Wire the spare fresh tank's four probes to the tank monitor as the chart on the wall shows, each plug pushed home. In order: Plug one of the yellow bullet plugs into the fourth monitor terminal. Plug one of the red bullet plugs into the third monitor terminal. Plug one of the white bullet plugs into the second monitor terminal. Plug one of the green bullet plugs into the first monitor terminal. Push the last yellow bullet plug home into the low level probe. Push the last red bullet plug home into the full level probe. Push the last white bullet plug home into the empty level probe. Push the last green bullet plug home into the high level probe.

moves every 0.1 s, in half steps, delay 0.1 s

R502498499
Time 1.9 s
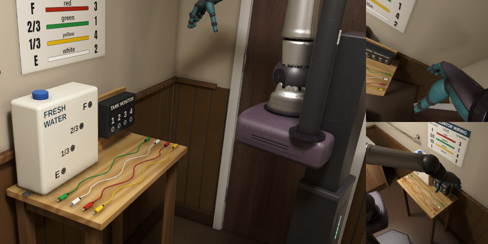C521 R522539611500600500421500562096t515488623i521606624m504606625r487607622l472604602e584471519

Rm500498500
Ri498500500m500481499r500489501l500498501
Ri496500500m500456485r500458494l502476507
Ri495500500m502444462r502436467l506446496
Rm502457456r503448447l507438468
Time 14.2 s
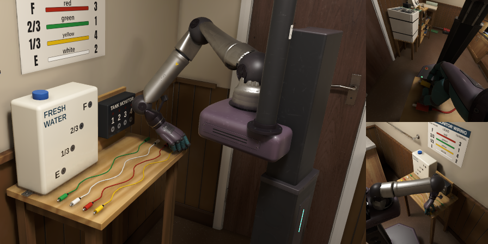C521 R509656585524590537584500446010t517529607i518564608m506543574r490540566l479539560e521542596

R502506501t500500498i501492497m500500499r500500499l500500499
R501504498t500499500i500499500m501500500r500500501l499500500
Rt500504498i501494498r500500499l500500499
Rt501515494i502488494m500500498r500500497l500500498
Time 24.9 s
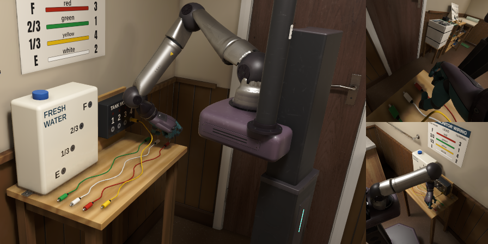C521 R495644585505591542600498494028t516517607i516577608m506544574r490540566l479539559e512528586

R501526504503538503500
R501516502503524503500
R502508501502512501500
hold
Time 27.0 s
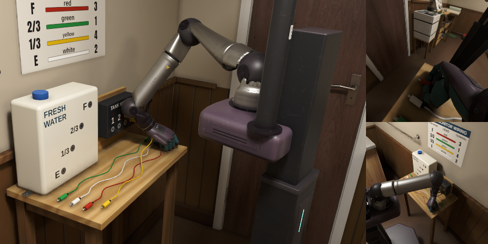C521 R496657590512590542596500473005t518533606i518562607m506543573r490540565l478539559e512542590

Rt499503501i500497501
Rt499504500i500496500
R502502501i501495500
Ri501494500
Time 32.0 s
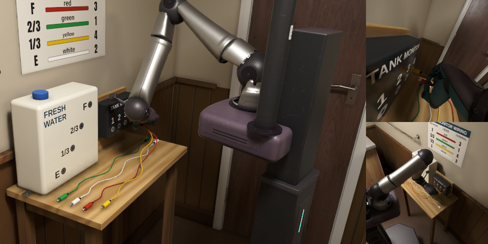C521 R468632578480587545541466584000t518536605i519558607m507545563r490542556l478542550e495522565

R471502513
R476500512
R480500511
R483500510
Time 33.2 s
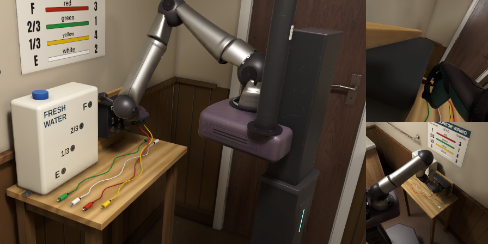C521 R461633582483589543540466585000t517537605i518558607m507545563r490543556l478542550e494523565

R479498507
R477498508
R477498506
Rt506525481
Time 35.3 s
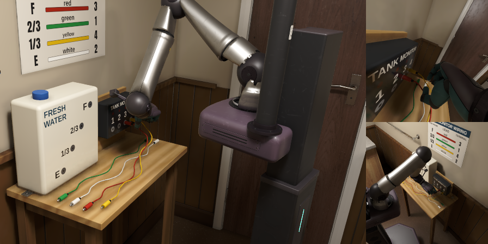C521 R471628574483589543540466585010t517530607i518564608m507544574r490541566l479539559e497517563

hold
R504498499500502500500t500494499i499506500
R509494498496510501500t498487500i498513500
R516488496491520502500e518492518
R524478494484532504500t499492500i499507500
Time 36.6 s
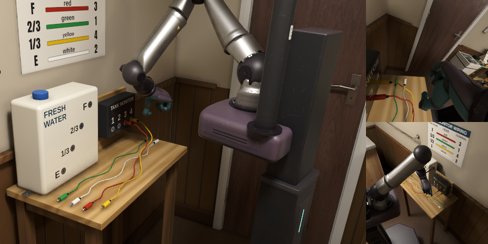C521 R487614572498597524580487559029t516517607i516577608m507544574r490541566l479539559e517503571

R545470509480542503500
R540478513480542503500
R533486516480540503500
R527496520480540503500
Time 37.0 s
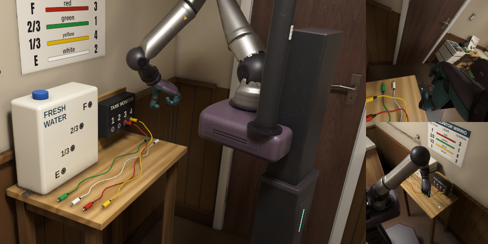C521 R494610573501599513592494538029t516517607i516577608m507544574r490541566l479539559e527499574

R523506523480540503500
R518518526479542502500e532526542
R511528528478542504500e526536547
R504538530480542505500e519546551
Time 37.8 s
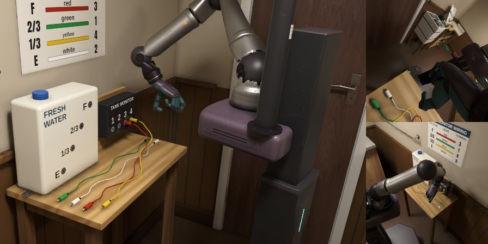C521 R495620582498600490600501493029t516517607i516577608m507544574r490541566l479539559e534509587

R479572536480540505500
R476576535482540505500
R474578534484536504500
R472580532489526503500
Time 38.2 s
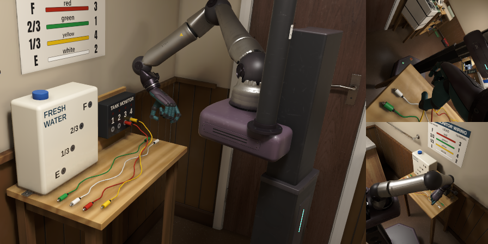C521 R491634589492597479594501466029t516517607i516577608m507544574r490541566l479539559e534526596

R473578528491516502500
R480568519
R486552513
R494530507
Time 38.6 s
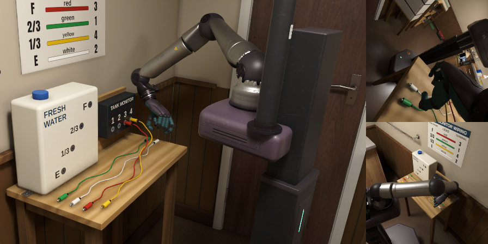C521 R487646593490596475592499460029t516517607i516577608m507544574r490541566l479539559e530539599

R498512501502500501500
hold
hold
hold
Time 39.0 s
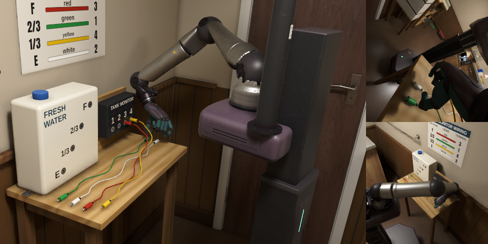C521 R486648593490597476592500460029t516517607i516577608m507544574r490541566l479539559e529540599

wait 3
R501498498
hold
hold
R498516499500502500500t501512500i501488500
R496532501500504500500
R496542501500506500500i502488500
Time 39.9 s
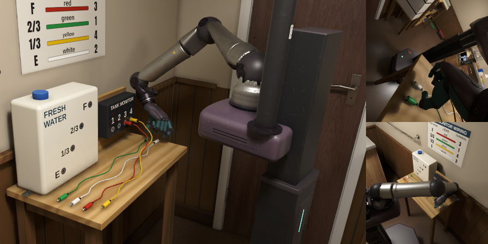C521 R486650593490597476591500459016t516525607i517568608m507544574r490541566l479539559e529542599

R495538503501508502500t501505500i501495500
R498530501i501497500
R499520502t501502500i500499500
R502514501500500500500t500501498i501492497m500500499r500500499l500500499
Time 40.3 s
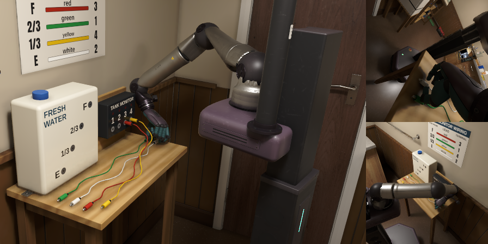C521 R485655593488597477590501456008t516531607i518563608m507544574r490541566l479539559e528546600

Rt502512493i503483491m500500497r500500497l500500498
Rt504520488i505479486l501500497
Rt502499502i499506503m500500501r500500501l500500501
Rt503499502i499508504
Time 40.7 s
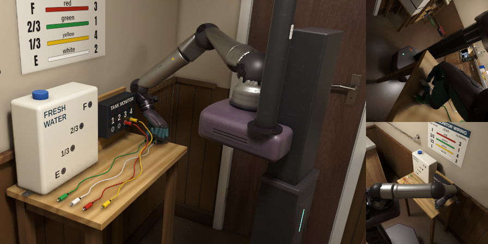C521 R485656594487597477590501456002t516532605i519555604m507544572r490541563l479539557e528546600

R503508497t503499502i498510506l500500502
Ri499506503
Rt504499502i500501500
Ri500498499
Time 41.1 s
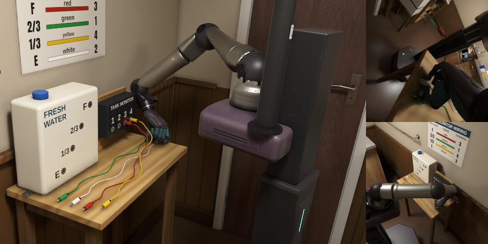C521 R485656593487597478590502456007t516532607i518564609m507544574r490541566l479539559e528546600

Rt503505500i501494499
R501508498t502505500
Ri500495500
Rt501496500i500499499
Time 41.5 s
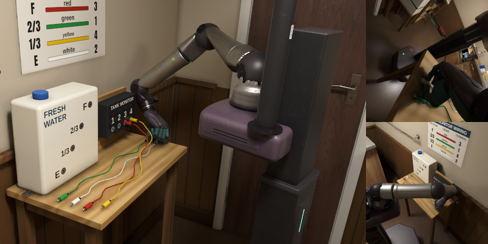C521 R485656594487597477590501456001t517536607i518560608m507544574r490541566l479539559e528546600

R501502498t500498499i500498499m500500499r500500499l500500499
Rm500500498r500500498l500501498
R505500497m500500497
R517496490r500500498
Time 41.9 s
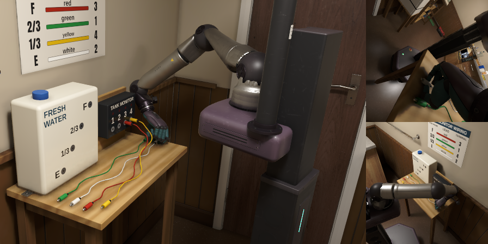C521 R485657593488597477590500456003t517534606i518559607m507544572r490541564l478540558e528547600

R535494481t500501500l501500499
R554494470507500496500i500499500
R569496461515500492500m500500499
R572498460527500487500t500502499
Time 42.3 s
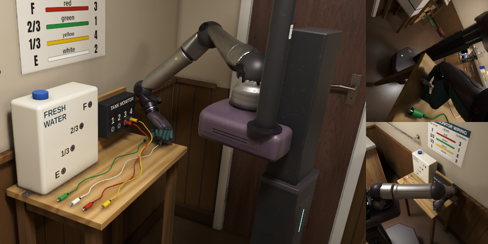C521 R492656589490598480590500456003t517534606i518559608m507544571r490541563l479540557e531542600

R567500463534500483500
R557500466539500480500
R547500472541500480500
R532500482541500480500
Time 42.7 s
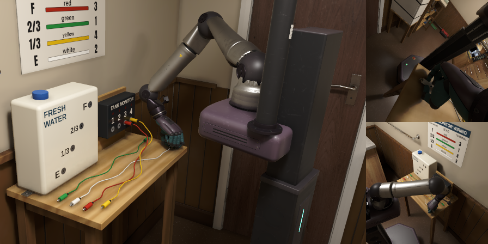C521 R502656585499600499590500456002t517534606i518559608m507544570r490541563l479540557e529535598

R515502490541500480500
R504502495541500479500
R501504498541500479500
R501504498539500480500
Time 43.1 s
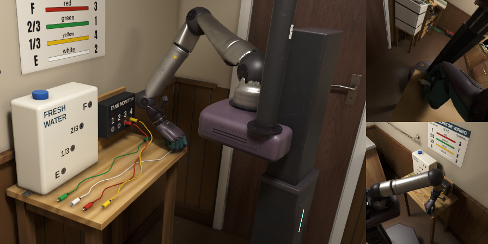C521 R505657584512596526590500456002t517534606i518559608m507544570r490541563l479540557e515532589

R501504498534500483500
R501502498524500490500
R501500498512500495500
hold
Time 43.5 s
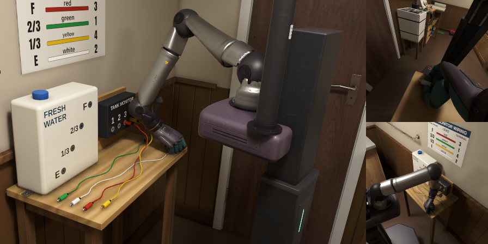C521 R505657585519589541590501456002t517534606i518559608m507544570r490541563l479540557e507534584

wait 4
R504502501
hold
hold
R502500499500498500500
R502488499500490500500t500506498i501494498
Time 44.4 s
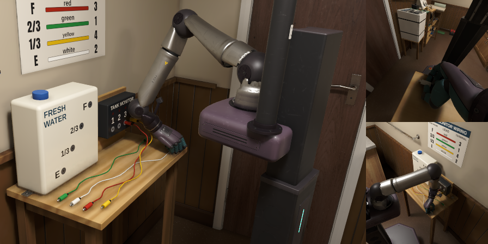C521 R506657585520589541590500456002t517534606i518558607m507544570r490541563l479540557e507534584

R499474498499478498500t501514493i502487493m500500499r500500498l500500499
R493458494499466498500t502521488i504481487m500500497r500500497l500500498
R488452490499458496500t502516491i503485490
R482450484499456496500t502513493i503487493m500500497r500500497l500501498
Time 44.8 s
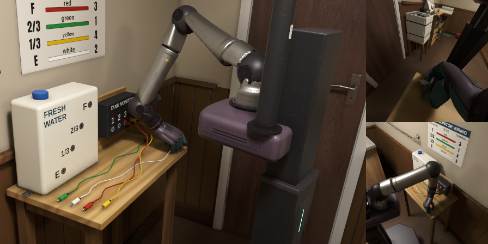C521 R504651584514589543596499472000t517536606i519557607m507544568r490541560l479540555e505529581

R476452483499454496500m500500497l500501498
R471456479499454496500m500500497r500501497l500501498
R467458478499454496500
R462462474499454496500m500501498l500501498
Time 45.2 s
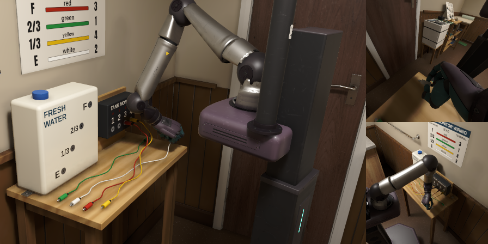C521 R499644581504589545600496499000t517536606i518557608m507544564r490541558l478541553e503522574

R458464473499456496500r499501499
R456466473499456496500
R454470472499456496500
R452472472499454498500r500501499
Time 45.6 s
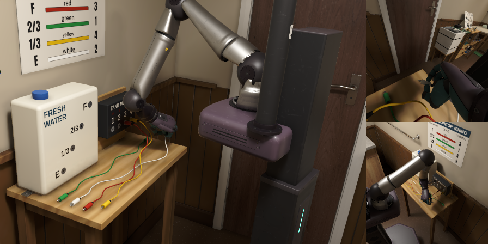C521 R491638576495590544597493525000t517536606i518557608m507545563r490542557l478542551e500517567

R452474472499454498500
R451476474499454498500
R451478476499454496500
R452482478499454496500
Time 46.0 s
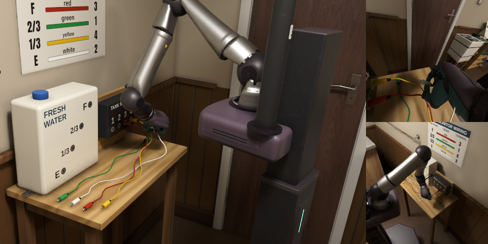C521 R482634571485590540586492551000t517536606i518557608m507545563r490543556l478542551e498514561

R452486480499454496500
R454488485499454498500
R456492487499454498500
R461496491499454498500
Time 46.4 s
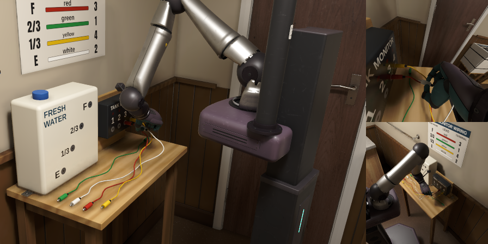C521 R473632568477591534569490572000t517536606i518557608m507545563r490543556l478542551e497512557

R464500496499456498500
R470502502499460498500
R476504504499464498500
R487502502499476498500
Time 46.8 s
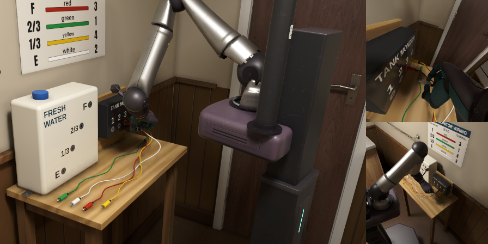C521 R467632567471592528551490586000t517536606i518557608m507545563r490543556l478542551e497511556

hold
hold
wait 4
R503498503
hold
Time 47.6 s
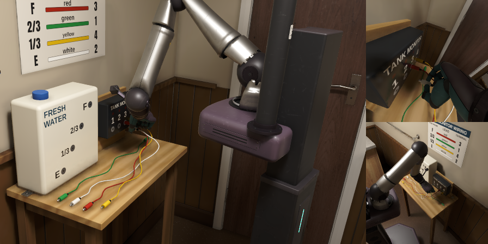C521 R466633567470592525544490589000t517536606i518557608m507545563r490543556l478542551e497510556

hold
hold
hold
R488500505499502498500
R476502510497502495500
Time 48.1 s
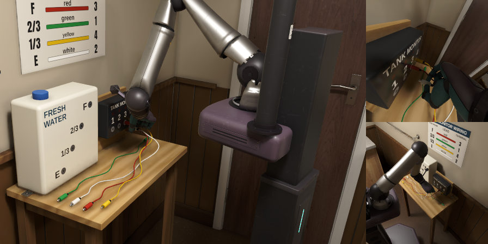C521 R465633568471592525544490589000t517536606i518557608m507545563r490543556l478542551e497510556

R465504515496504493500
R465504515496504491500
R469502514
R476500512
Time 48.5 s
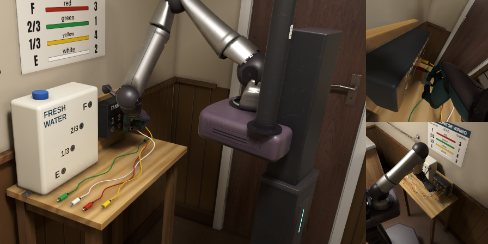C521 R460633570475594524546490588000t517536606i518557608m507545563r490543556l478542551e497512557

R480500511
R483498510
R488498507
Rt502514492i503486491
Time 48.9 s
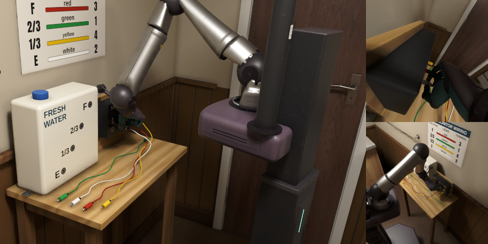C521 R456634572476594524546489588000t516536606i518557608m507545563r490543556l478542551e496514558

Rt503517490i504483489
Rt504519488i505481486
Rt504522486i505479484
Rt505525482i506476480
R493498504t505526481i506475479
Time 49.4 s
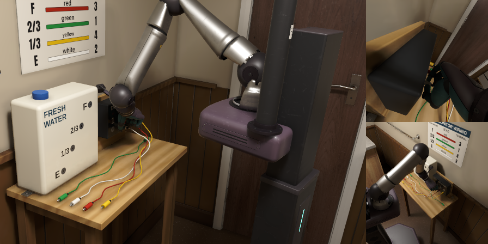C521 R456634572476594524546489588000t516536606i518557608m507545563r490543556l478542551e496514558

R488498507
R481498507
R479498507
R482498505
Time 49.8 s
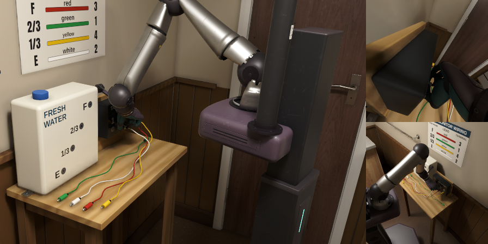C521 R454634572476594524546489588000t515537605i519558608m507545563r490543556l478542551e495514558

hold
hold
hold
R495498503t504514492i503485491
R499498502t501500500i500499500
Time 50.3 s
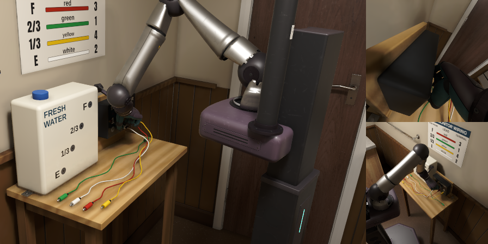C521 R454634572476594524546489588000t514538605i518558608m507545563r490543556l478542551e495515558

R500496500t500498500i500502500
R500494500t500496500i499504500
R503484497t501494500i499505499m500499503r500499502l500499501
R510472493t502494501i499504499m500499506r500497503l500500503
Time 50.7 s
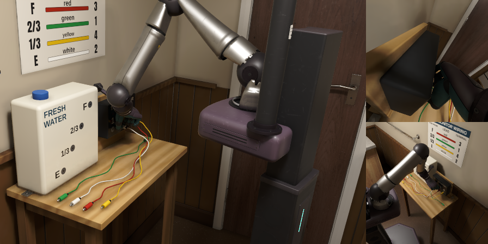C521 R453633572476594524546489588005t514533605i518562608m507545564r490543556l478542551e495514558

R535468481t503496501r500498506l500499503
R558474473t502499501m499500506r500499504l501497504
R579482464m499500505r500500503l501498505
R581488463i500499500m500500504r500500502l500500503
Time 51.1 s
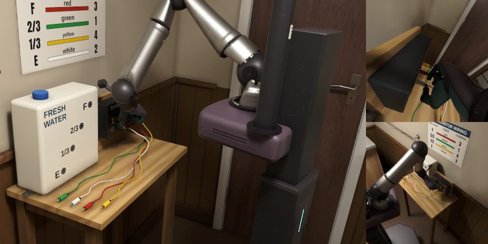C521 R461628568476594524546489588010t517530606i518565607m506544571r490540562l479539556e499508556

R560492473m500500502r500500502l500501503
R533496487m500500502r500500502l500500502
Rr500500502
Rr500500502
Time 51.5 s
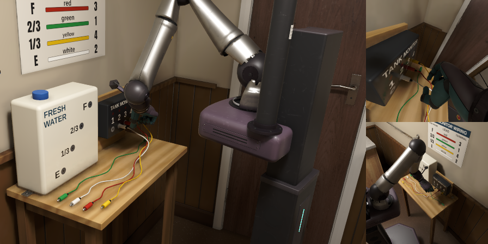C521 R468627565476594524546489588009t517530606i518564607m506543574r490540565l478539559e500505555

Rr500500502
R504498501498502499500t500493500i499506500
R509494498494510498500t498487501i498513500
R515486498488522499500
R524474496484532498500t499493500i499507500
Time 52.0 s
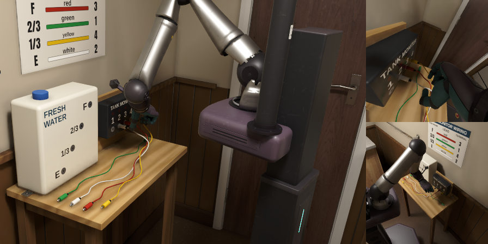C521 R470627565478595522550491586025t516519607i516575608m506544574r490540566l478539559e502505556

R532464497480538496500
R542456499478540496500
R545452502478542496500
R548450507478542496500
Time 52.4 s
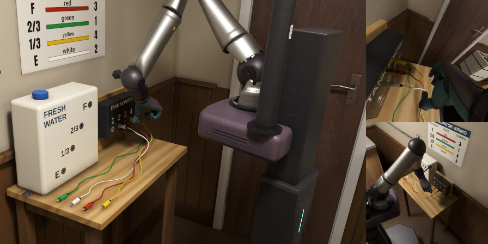C521 R476620564484598515569500573028t516517607i516577607m506544574r490540566l478539559e510499559

R547452511478542496500
R546454515478542496500
R545460519478542496500
R541466524478542496500
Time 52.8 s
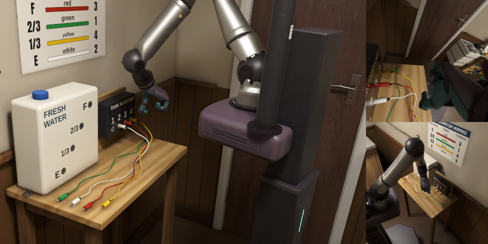C521 R483612566489599506585506553028t516517607i516577607m506544574r490540566l478539559e521493563

R535476529478542496500
R528486535478542496500
R521498537478542496500
R513510541478542496500
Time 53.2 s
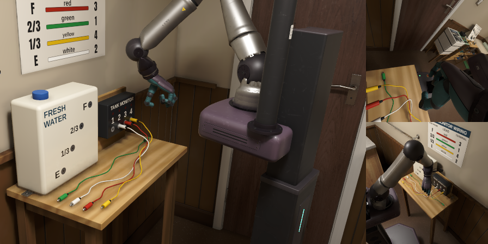C521 R488609571492600496595509529028t516517607i516577607m506544574r490540566l478539559e528493568

R506520545478542496500
R498532549478544496500
R492542552478542496500
R485554552478542496500
